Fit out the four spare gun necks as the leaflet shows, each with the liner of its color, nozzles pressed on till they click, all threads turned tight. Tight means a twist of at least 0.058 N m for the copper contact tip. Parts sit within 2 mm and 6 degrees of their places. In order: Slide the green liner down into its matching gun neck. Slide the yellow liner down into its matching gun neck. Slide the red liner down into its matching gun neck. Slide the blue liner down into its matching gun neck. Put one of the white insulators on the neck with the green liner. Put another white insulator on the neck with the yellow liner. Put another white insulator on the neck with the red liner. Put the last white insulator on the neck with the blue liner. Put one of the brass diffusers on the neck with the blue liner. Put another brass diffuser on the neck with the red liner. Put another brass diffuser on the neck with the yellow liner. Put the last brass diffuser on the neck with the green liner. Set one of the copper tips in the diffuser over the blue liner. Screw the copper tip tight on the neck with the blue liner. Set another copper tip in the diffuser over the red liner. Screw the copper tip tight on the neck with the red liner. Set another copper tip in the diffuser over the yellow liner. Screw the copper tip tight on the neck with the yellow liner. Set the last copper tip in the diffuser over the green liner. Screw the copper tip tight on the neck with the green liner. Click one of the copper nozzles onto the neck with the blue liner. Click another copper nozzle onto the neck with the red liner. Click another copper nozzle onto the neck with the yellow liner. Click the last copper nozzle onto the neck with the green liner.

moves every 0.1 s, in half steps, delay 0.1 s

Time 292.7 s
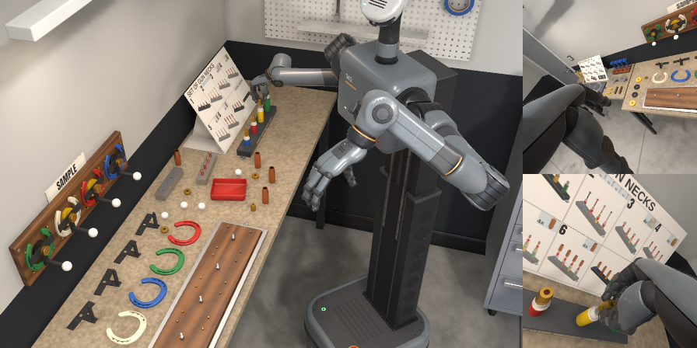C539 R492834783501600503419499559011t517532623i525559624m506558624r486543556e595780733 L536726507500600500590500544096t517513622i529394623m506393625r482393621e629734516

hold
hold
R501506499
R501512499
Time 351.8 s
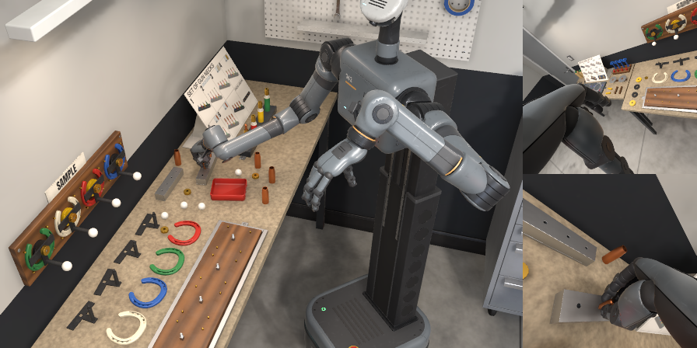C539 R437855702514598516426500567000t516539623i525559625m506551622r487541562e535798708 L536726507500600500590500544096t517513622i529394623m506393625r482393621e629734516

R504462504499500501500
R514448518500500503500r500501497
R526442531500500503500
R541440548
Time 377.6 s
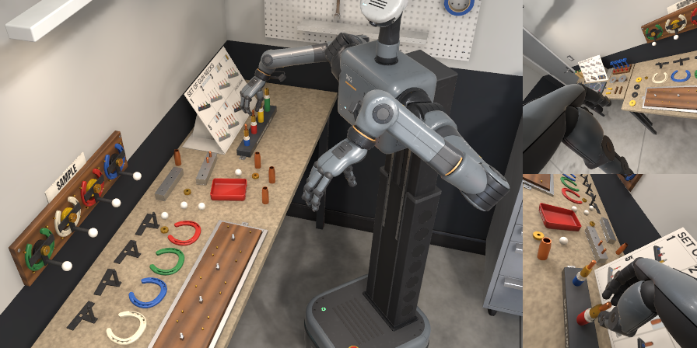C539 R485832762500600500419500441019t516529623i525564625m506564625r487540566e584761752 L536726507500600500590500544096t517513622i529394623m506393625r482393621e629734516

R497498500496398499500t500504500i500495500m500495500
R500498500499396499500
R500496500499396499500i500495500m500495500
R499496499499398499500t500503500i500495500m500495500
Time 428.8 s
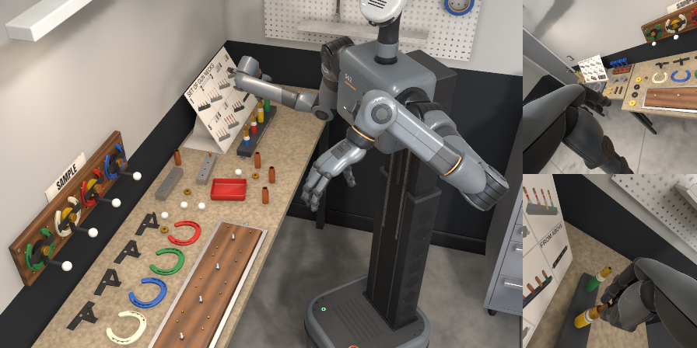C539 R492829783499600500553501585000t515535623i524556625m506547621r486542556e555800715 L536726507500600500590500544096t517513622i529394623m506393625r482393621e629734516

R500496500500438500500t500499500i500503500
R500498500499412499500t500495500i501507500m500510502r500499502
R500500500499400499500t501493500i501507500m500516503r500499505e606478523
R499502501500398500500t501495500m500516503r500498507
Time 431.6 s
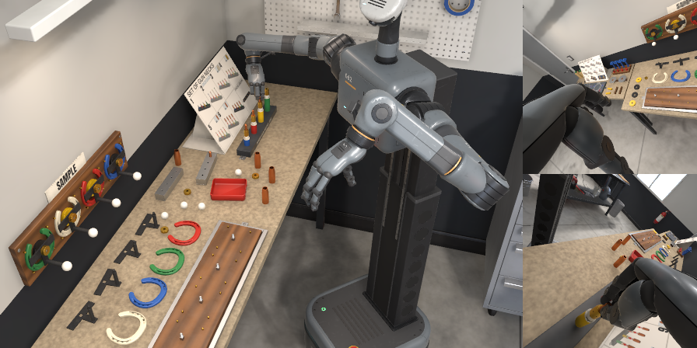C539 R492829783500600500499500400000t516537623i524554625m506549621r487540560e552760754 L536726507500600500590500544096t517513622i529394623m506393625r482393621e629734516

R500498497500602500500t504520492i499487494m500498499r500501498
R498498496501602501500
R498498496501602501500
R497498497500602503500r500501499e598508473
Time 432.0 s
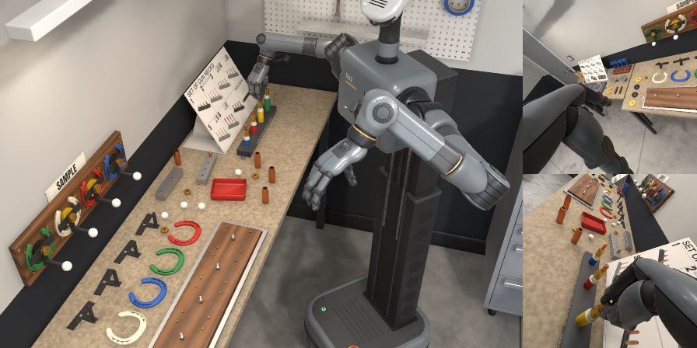C539 R492829783500600500431500428000t516538623i524554625m506549622r487541558e573764753 L536726507500600500590500544096t517513622i529394623m506393625r482393621e629734516

R497498497500602503500e588510466
R499498499500602503500e571534451
R499498499500602503500e552550442
R496496499501602501500
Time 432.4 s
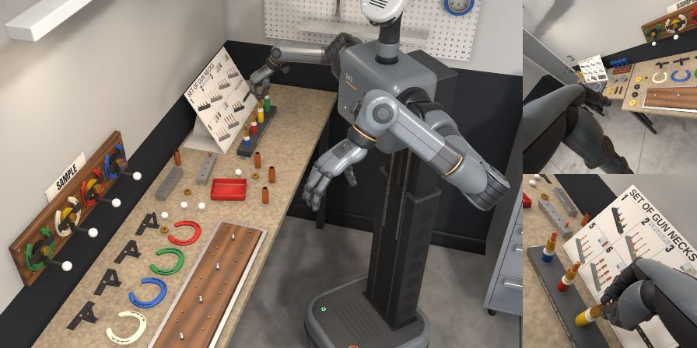C539 R492829783500600499400500496000t516538623i524555625m506549622r487542557e592768745 L536726507500600500590500544096t517513622i529394623m506393625r482393621e629734516

R496496499501600501500e504576430
R497496500501600501500
R496496502501602501500
R497496503503604500500
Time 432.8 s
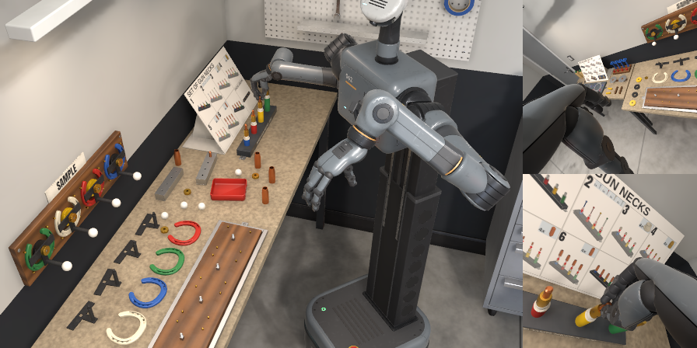C539 R492830783499600498424500565000t516538623i524555625m506549622r487542557e594783730 L536726507500600500590500544096t517513622i529394623m506393625r482393621e629734516

R499494501503602500500
R499494501503602500500
R500496503501602499500e400536474
R500494503501602499500
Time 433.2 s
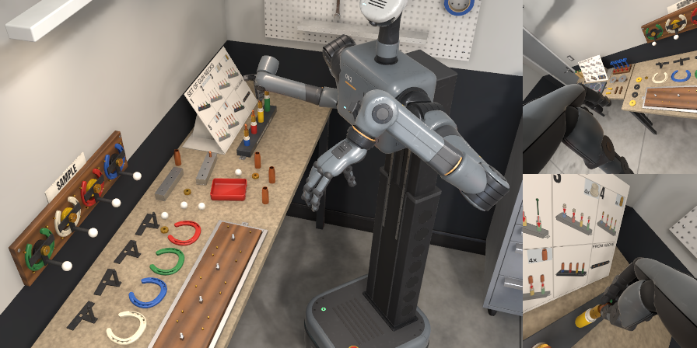C539 R492830783498600499491500600000t516538623i524555625m506549622r487542557e578797718 L536726507500600500590500544096t517513622i529394623m506393625r482393621e629734516

R500494503501598499500t504515495i499489496m500498499r500501499
R501494501500576497500t501505499i500496499m500499500r500501500
R501494501500546497500t500499500i500501500m500501500r500499500
R501496501501508499500i500501500m500501500r500499501
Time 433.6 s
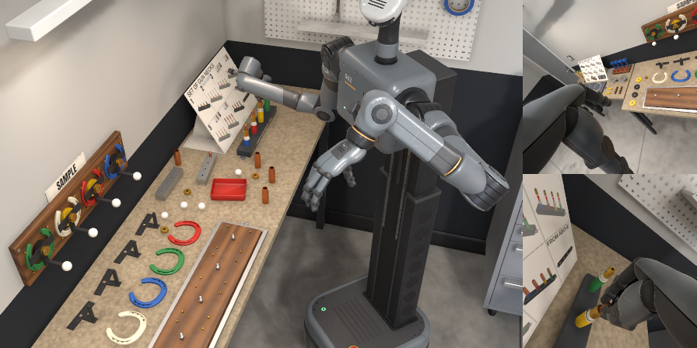C539 R491830783499600500550501586000t516537624i524555625m506550622r486543557e557800714 L536726507500600500590500544096t517513622i529394623m506393625r482393621e629734516

R503496500500474500500t500499500i500502500m500502500e532498510
R503496500499438499500t500499499i500502499m500503500
R501498501499412499500t500495499i501507499m500509500r500500501
R501502501500402500500t501493500i501508500m500513502r500499505e606480520
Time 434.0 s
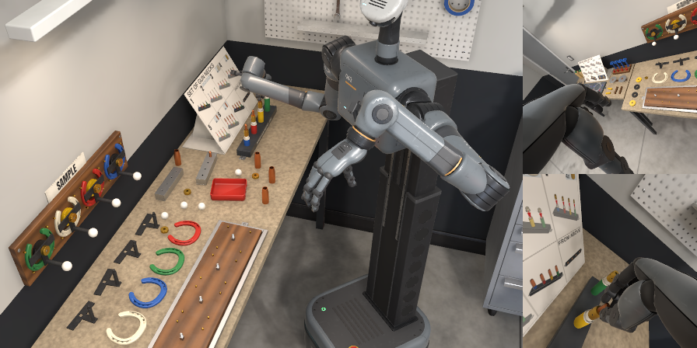C539 R492829783499600500524500597005t516534623i524558625m506552622r487542558e562800716 L536726506500600500590500544096t517513622i529394623m506393625r482393621e629734516

R500502500500398500500t501494500i501506500m500510502r500498506
R501502499499398499500t501498501i500502500m500505502r500499506
R500502497499398499500t500501500r500500504
R499500499500398500500r500500503e572432557
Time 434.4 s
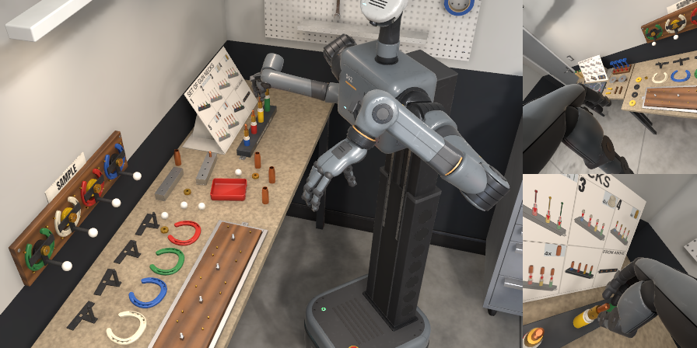C539 R492829783500600500451500587020t517528624i525565625m506564624r487540564e583794721 L536726507500600500590500544096t517513622i529394623m506393625r482393621e629734516

R500500500499396501500t500501500
R501502499497396500500
R501502501497398500500e509410576
R501502501497400500500
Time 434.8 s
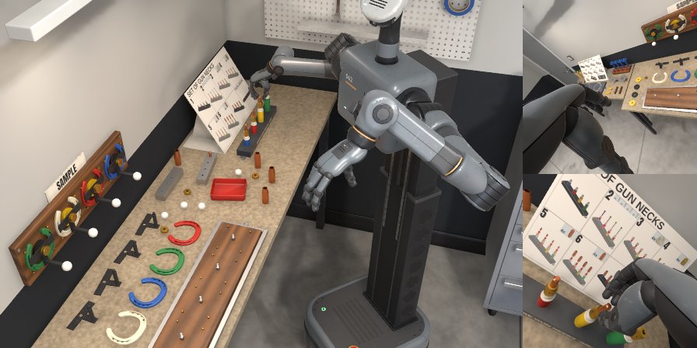C539 R492829783500600500404500529019t517529623i525565625m506564625r487540567e595777736 L536726507500600501590500544096t517513622i529394623m506393625r482393621e629734516

R500500500497400500500e456454555
R497500500499398501500
R497498500499396501500t500503500i500497500m500497500
R499498499497396500500t500505500i500495500m500495500
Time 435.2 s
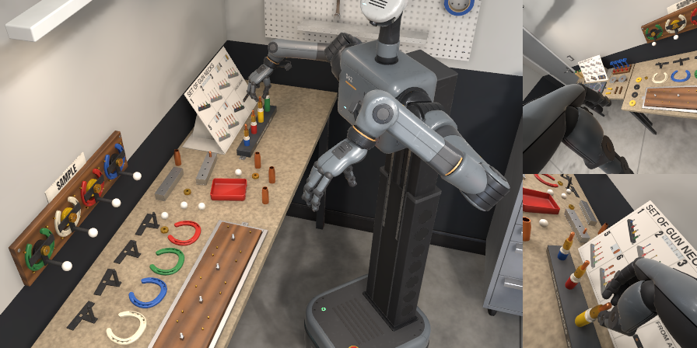C539 R492829783500600500410500456018t517530624i525564625m506564625r487540567e587766748 L536726507500600500590500544096t517513622i529394623m506393625r482393621e629734516

R499498499497398500500m500495500
R499498499499398499500t500504500i500495500m500495500
R500498500499398499500i500495500m500495500
R499498499499398499500t500499500i500495500m500495500
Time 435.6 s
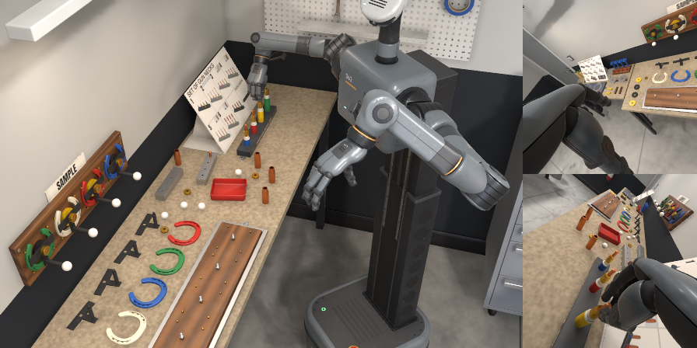C539 R492829783500600500466500406007t517534624i525558625m506557625r487540567e567763754 L536726507500600500590500544096t517513622i529394623m506393625r482393621e629734516

R499496499499404499500i499494500m500495500
R500496500499440499500t500505499i500498499m500499499
Rt501513496i500495497m500497497r500500498
R501498501500496500500t502520493i499491496m500494496r500500497
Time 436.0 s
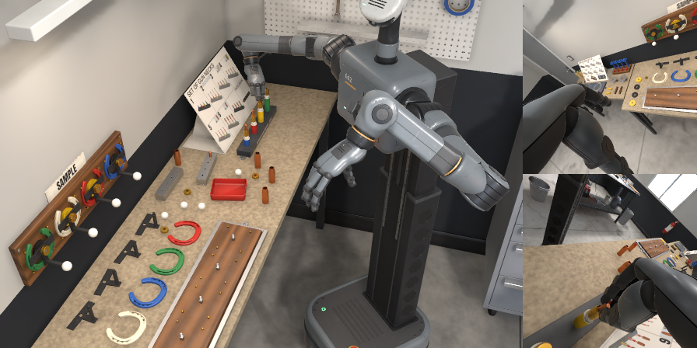C539 R491829783500600499519500402003t517534624i524556625m506553624r487540566e550760754 L536726506500600500590500544096t517513622i529394623m506393625r482393621e629734516

Rt502514495i499493497m500496498r500500497
R500498497500506500500t503517494i499490496m500496498r500500497
R500498497500542500500t504519493i499487495m500496498r500500497
R500498497500580500500i499488495m500497498r500500497
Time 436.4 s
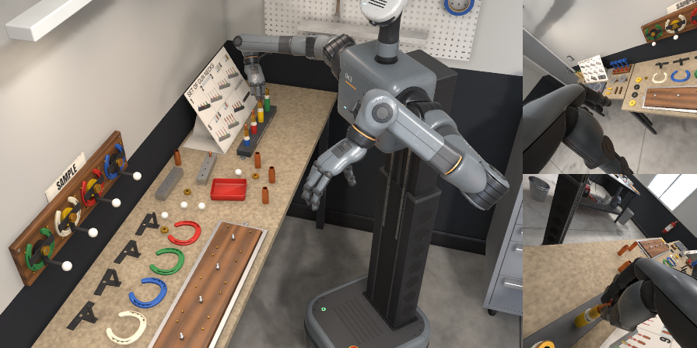C539 R491829783500600500514500401000t516537623i524556625m506548621r487540562e549760754 L536726507500600500590500544096t517513622i529394623m506393625r482393621e629734516

R501498496501598501500t504521491i499487494m500497498r500500497e595514502
R501498496501602501500t506524490i499486494m500496498
R500498497500602503500t507527488i499485493m500495497r500501498
R500498497500602503500r500501498
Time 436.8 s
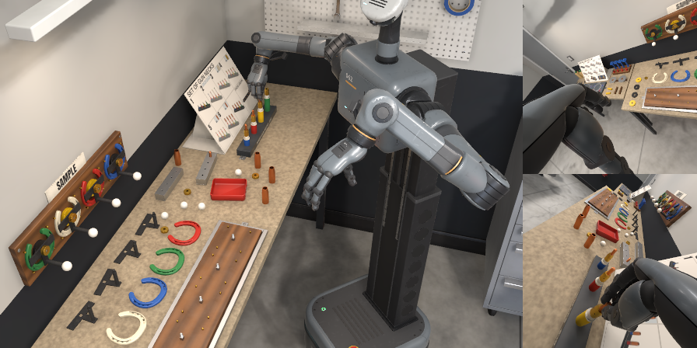C539 R492829784501600500445500416000t514539622i524555624m506546620r487540559e567763754 L536726507500600500590500544096t517513622i529394623m506393625r482393621e628734516

R498498496500602503500t508527488i499483493m500494497e598510473
R497498497500602503500r500501499
R497500497500602503500e571532451
R499498499500602503500e552554439
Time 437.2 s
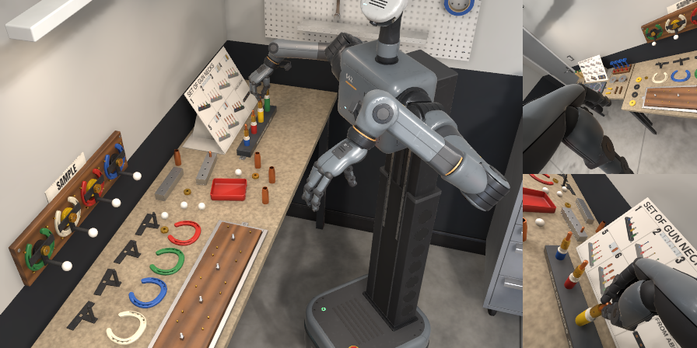C539 R492829783500600500403500477000t515539623i524555625m506546621r487542557e588765748 L536726507500600500590500544096t517513622i529394623m506393625r482393621e629734516

R496498499501602501500
R496498499501602501500e507576430
R496498502503602503500
R496496502503602503500t509528487i499482492m500493496r500501499
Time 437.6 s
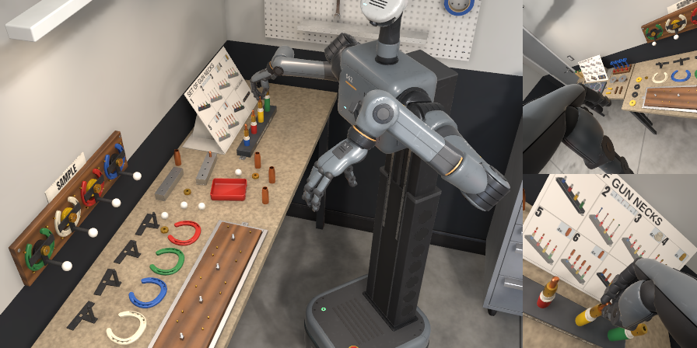C539 R492830783500600498413501550000t514539622i524554624m506546621r487542557e595778734 L536726507500600500590500544096t517513622i529394623m506393625r482393621e629734516

R497496503501602501500
R497496503503602500500t507528487i499485493m500493496
R499496504503604500500
R502496504503604500500
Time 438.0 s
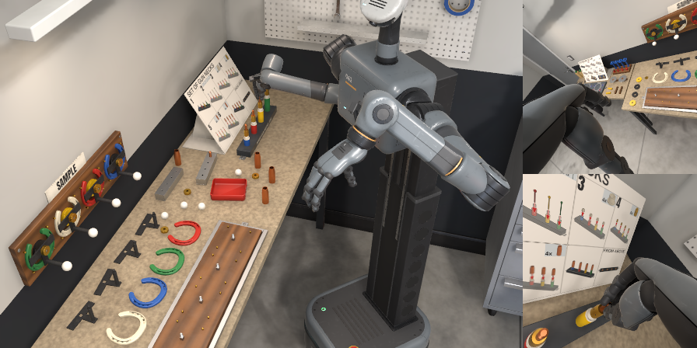C539 R492830782499600499471501596000t511540622i524552624m506547621r486543556e583794720 L536726506500600500590500544096t517513622i529394623m506393625r482393621e629734516

R503496506501604499500e394522480
R504496504501598499500
R506496503501576499500 L501498501
R506496503501550499500
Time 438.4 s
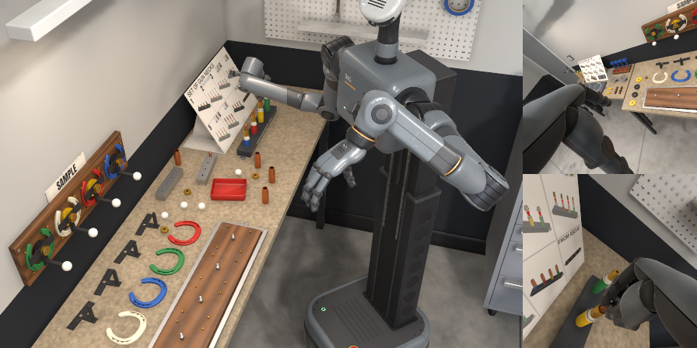C539 R491830783499600500542501591000t510541622i524551623m506549622r486543556e561800715 L536726506500600500590500544096t517513622i529394623m506393625r482393621e629734516

R507496501500526500500
hold
hold
R509494502 L506500500
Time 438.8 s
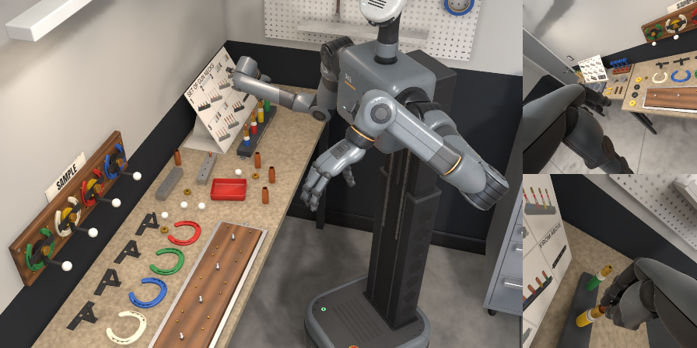C539 R491830783499600500556501583000t510541622i524551623m506550622r486543556e553800714 L536726507500600500590500544096t517513622i529394623m506393625r482393621e629734516

R507494501t509518493i499493497m500495498r500499502
Rt507502499i500504500m500505501r500497506
Rt505490501i501512501m500513502r500499507
Rt505488502i501513501m500514503r500500507
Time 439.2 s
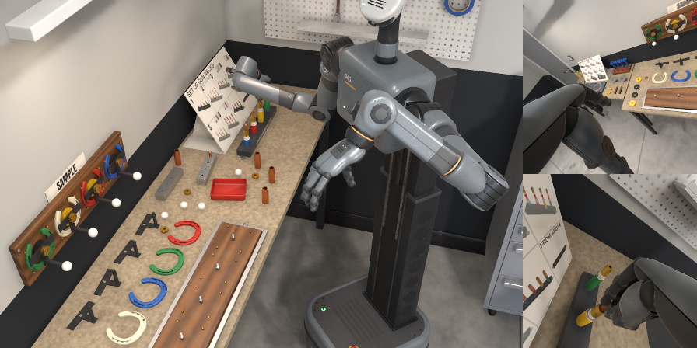C539 R491830782499600500556501583000t513540622i524553623m506552622r487541560e553800714 L536726507500600500590500544096t517513622i529394623m506393625r482393621e629734516

Rt503488502i501513501m500514503r500500505
Rt502495501 L506498503
R499500501t501499500i500501500m500501500
R496500499i500498500m500498500 L499500499
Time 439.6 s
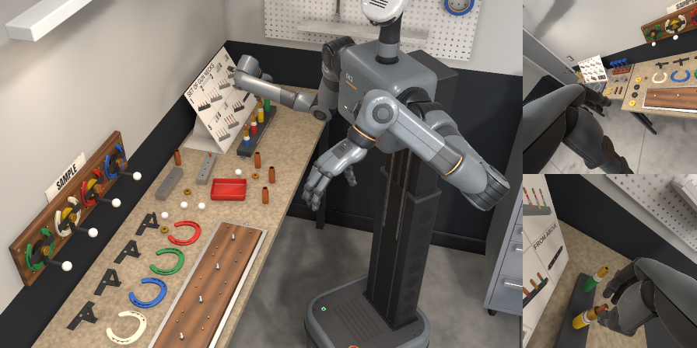C539 R493829783499600500557501582021t517529624i525566624m506567625r487541566e553800714 L536726507500600500590500544096t517513622i529394623m506393625r482393621e628734516

hold
hold
L503500500
R501502501
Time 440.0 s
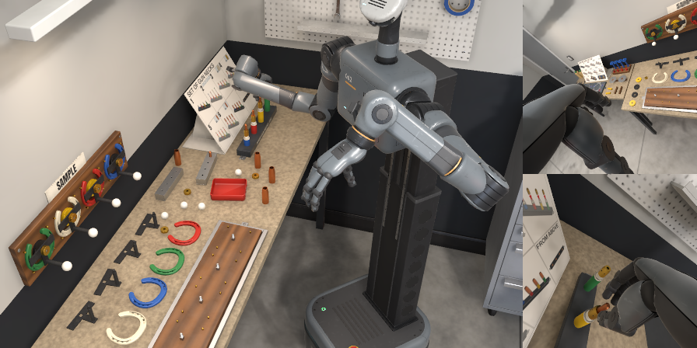C539 R492829783499600500556501583019t517529623i525564624m506564625r487541566e553800714 L536726506500600501590500544096t517513622i529394623m506393625r482393621e628734516

R502504504
R502502504 L497500500
L497500500
hold
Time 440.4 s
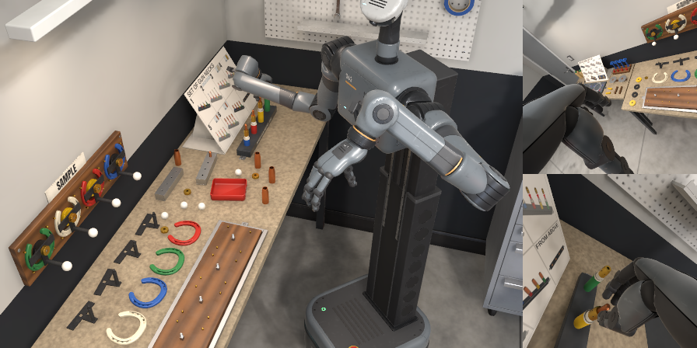C539 R492829783499600500556501583019t517529623i525564624m506564625r487541566e553800714 L536726507500600500590500544096t517513622i529394623m506393625r482393621e629734516

hold
R501478499500498500500
R498458496501492499500
R485456481498482496500
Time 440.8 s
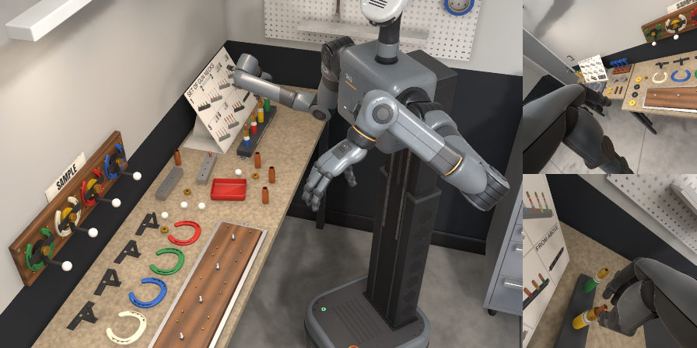C539 R492826783499600500555501583019t517529623i525564624m506564625r487541566e553800714 L536726507500600500590500544096t517513622i529394623m506393625r482393621e629734516

R467464462497472494500e499498507
R449474440497468494500e494500500
R437484424497466494500
R431492416497466494500
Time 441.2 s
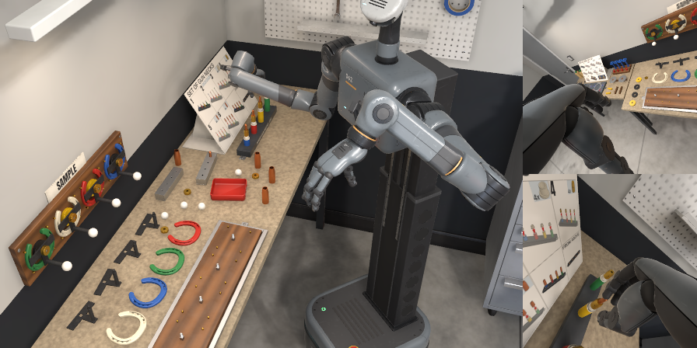C539 R484819773503600499536500593019t517529623i525564624m506564625r487541566e552799715 L536726507500600500590500544096t517513622i529394623m506393625r482393621e629734516

R431496416497468494500
R431496416497468494500
R432496417500468494500e470498489
R432498417500466494500e468496490
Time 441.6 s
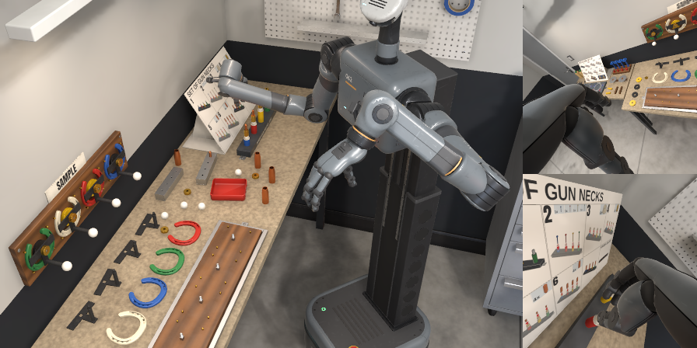C539 R470818757507600499515500599019t517529623i525564624m506564625r487541566e546800711 L536726506500600500590500544096t517513622i529394623m506393625r482393621e629734516

R432502417500466494500e464496486
R434508418500468494500e464496483
R437514424500468494500
R443524429500466494500
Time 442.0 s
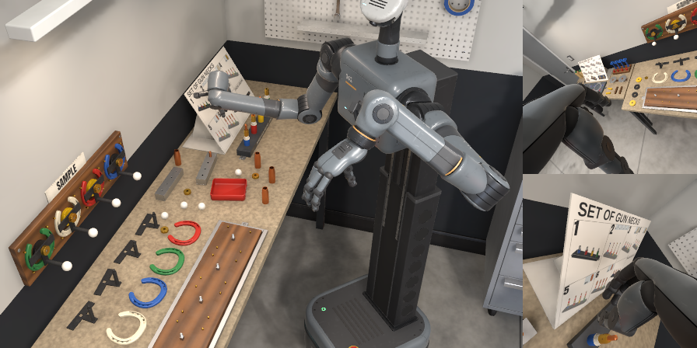C539 R454818737513599503487499599019t517529623i525564624m506564625r487541566e538799709 L536726507500600500590500544096t517513622i529394623m506393625r482393621e629734516

R449532437500466494500
R458542448500468494500
R467552459501468496500
R477558469501466496500
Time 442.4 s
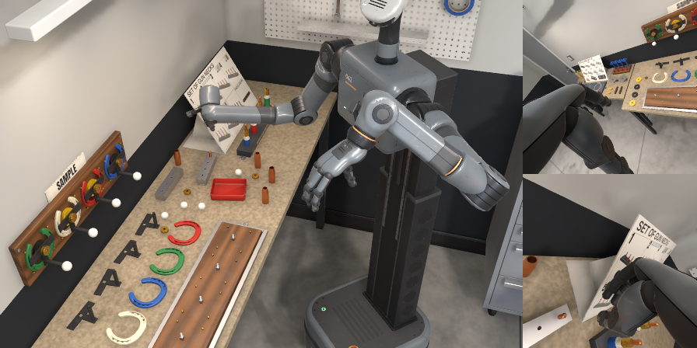C539 R443826724517598507463500593019t517529623i525564624m506564625r487541566e534798705 L536726506500600500590500544096t517513622i529394623m506393625r482393621e629734516

R486560479501468496500
R494554492501474499500
R499544499501482499500
R500524500500490500500
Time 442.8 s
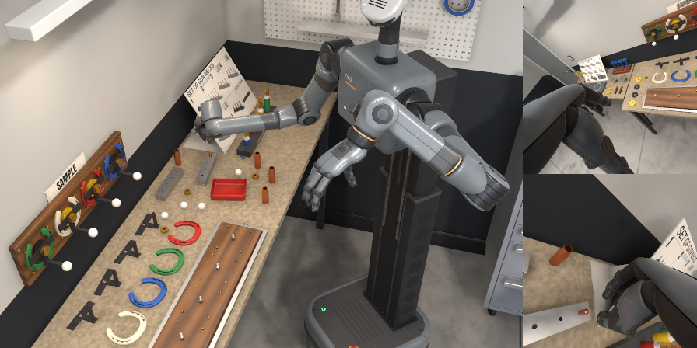C539 R441838720517598513443499582019t517529623i525564624m506564625r487541566e536799706 L536726507500600500590500544096t517513622i529394623m506393625r482393621e629734516

hold
hold
hold
R503516503
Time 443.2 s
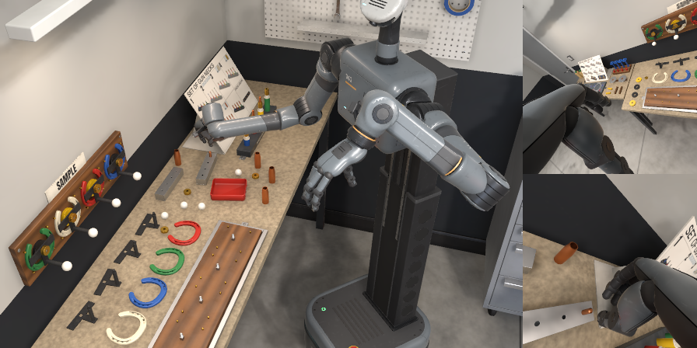C539 R441840720517598513441500581019t517529623i525564624m506564625r487541566e537799707 L536726507500600500590500544096t517513622i529394623m506393625r482393621e629734516

R504532504
R503542503
R500544500e500498500
R500538500e499498501
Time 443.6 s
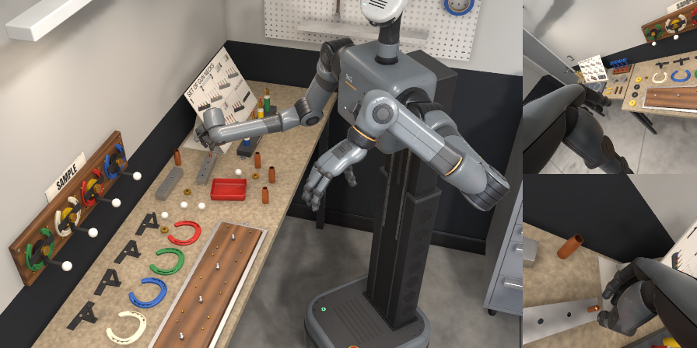C539 R441848721517598513441500581019t517529623i525564624m506564625r487541566e538800706 L536726507500600500590500544096t517513622i529394623m506393625r482393621e629734516

R500528500t500502500i500498500m500497500
R501518499t500504500i500496500m500495500
R500508500m500495500
Rt500504500i500496500m500495500
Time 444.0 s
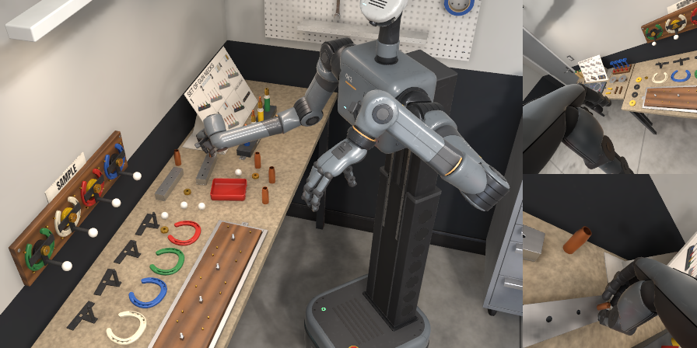C539 R441853720517598513441500581013t517532623i525561624m506561625r487541566e538799706 L536726507500600500590500544096t517513622i529394623m506393625r482393621e629734516

Rt500504500i500496500m500495500
Ri500496500m500495500
Rt499504500i500496500m500494500
Rt500504500i500496500
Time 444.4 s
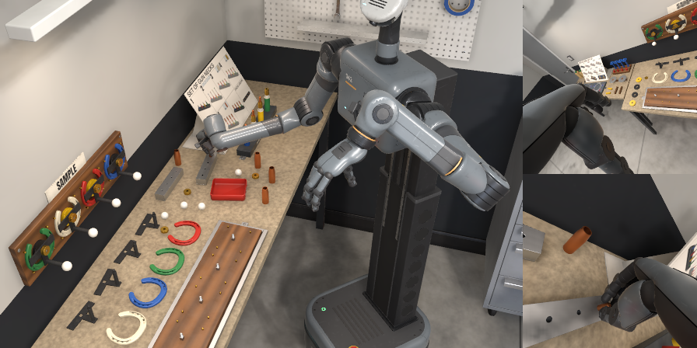C539 R441853721517598513441500581004t517535624i524557625m506555625r487541566e538799706 L536726507500600500590500544096t517513622i529394623m506393625r482393621e629734516

Rt500502499i500499500m500499499
Rt501506498i500498499m500498498r500500499
Rt501511496i500496498m500496497r500500497
Rt501511496i500495498m500495497
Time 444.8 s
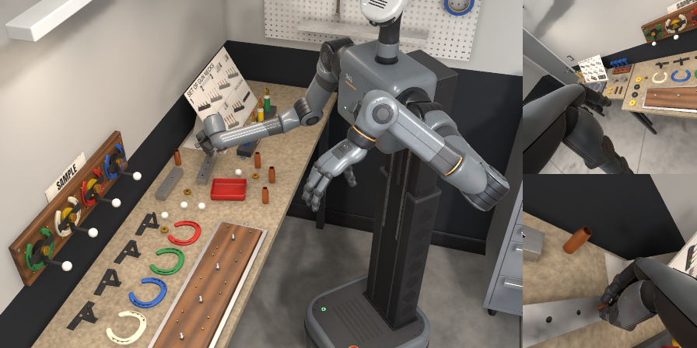C539 R441853721517598513441500581002t517537623i524556625m506553625r487541566e538799706 L536726507500600500590500544096t517513622i529394623m506393625r482393621e629734516

Rt501511497i500494498m500494498r500500497
R501496499m500495498r500500497
R501478499i499493498r500500497
R501456501500498500500r500500497
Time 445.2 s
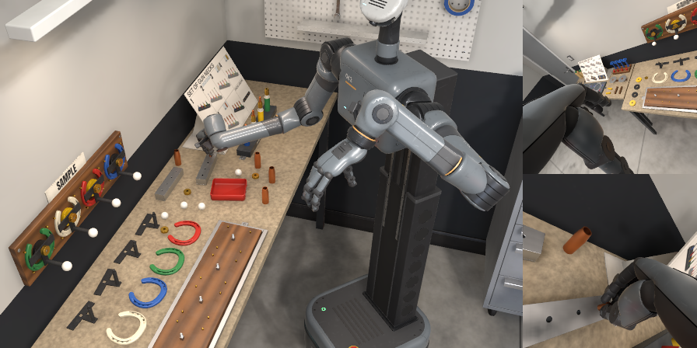C539 R441852720517598513441500581000t517538623i524557625m506552624r487541562e538799706 L536726507500600500590500544096t517513622i529394623m506393625r482393621e629734516

R505432507
R511416515500496500500r500501497
R517414526499494499500
R522420536
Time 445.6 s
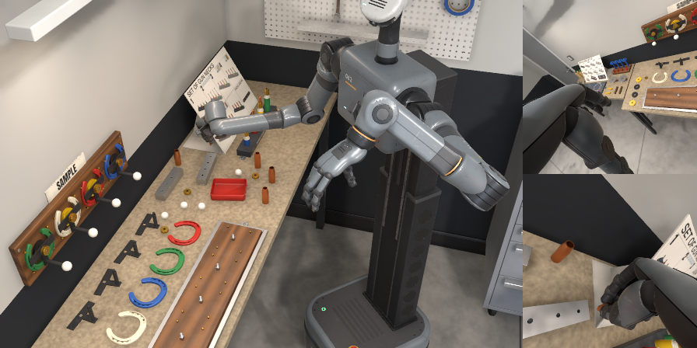C539 R443837723516598513439500579000t517538623i524556625m506552624r487541558e540799708 L536726506500600500590500544096t517513622i529394623m506393625r482393621e629734516

R531430547501496499500r500501499e520492537
R538440556501494499500
R544450567
R549458574500496500500
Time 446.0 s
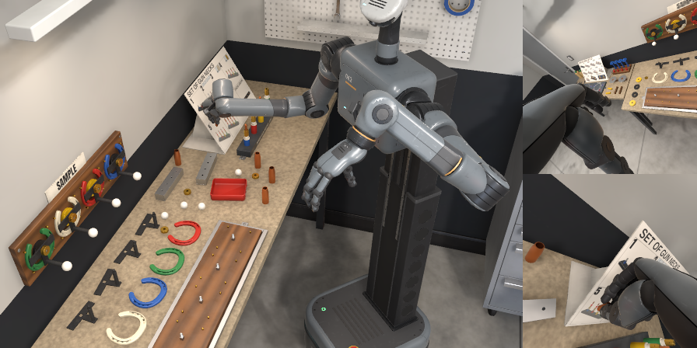C539 R450822734516598514436500577000t517538623i524556625m506552624r486542557e545798716 L536726507500600500590500544096t517513622i529394623m506393625r482393621e629734516

R554462581500494500500
R554466581
R549470574501496499500e546484533
R540476560501496499500
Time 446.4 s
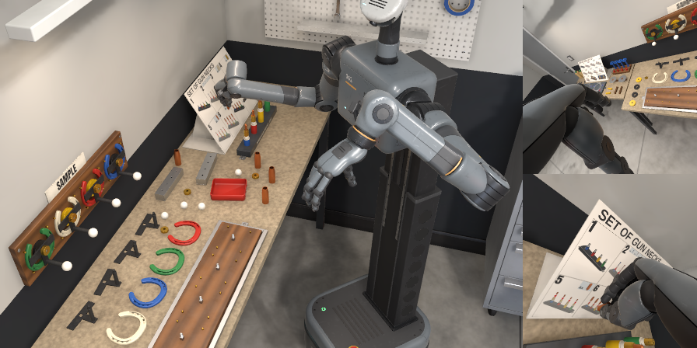C539 R461815751516598514434500575000t517538623i524556625m506552624r486542557e555796723 L536726507500600500590500544096t517513622i529394623m506393625r482393621e629734516

R523486534
hold
hold
hold
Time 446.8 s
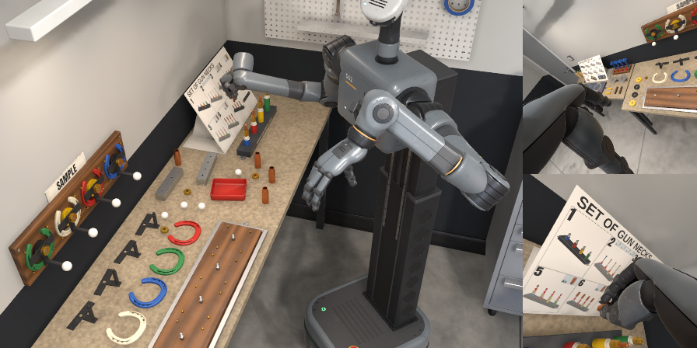C539 R466812757516598515432500574000t517538623i524556625m506552624r486542557e561794727 L536726507500600500590500544096t517513622i529394623m506393625r482393621e629734516

hold
hold
hold
R499500501
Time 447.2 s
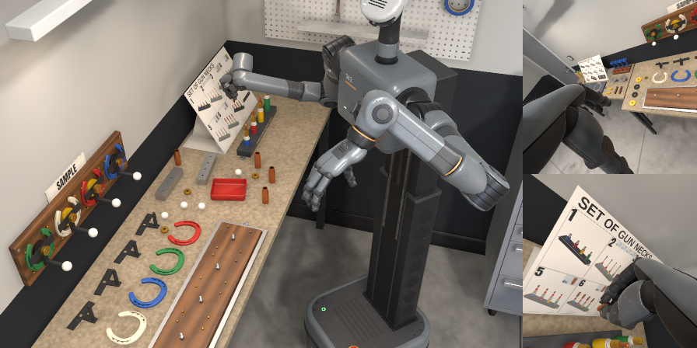C539 R466812757516598515433500574000t517538623i524556625m506552624r486542557e560794727 L536726507500600500590500544096t517513622i529394623m506393625r482393621e629734516

hold
hold
hold
hold
B496500500
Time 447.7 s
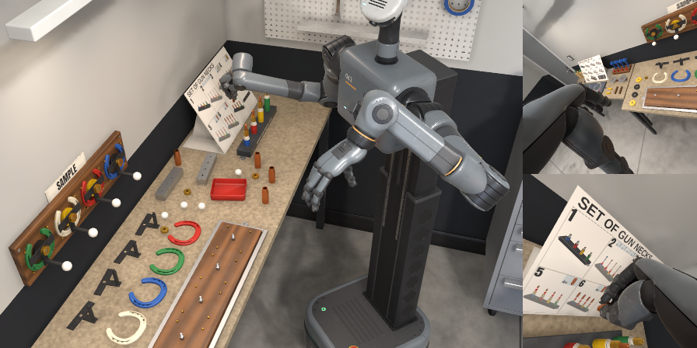C539 R465812757516598515433500574000t517538623i524556625m506552624r486542557e560794727 L536726507500600500590500544096t517513622i529394623m506393625r482393621e629734516

B485500500
B471500500
R510498504499498501500t502510497i499492497m500497499 B458500499
B448500498
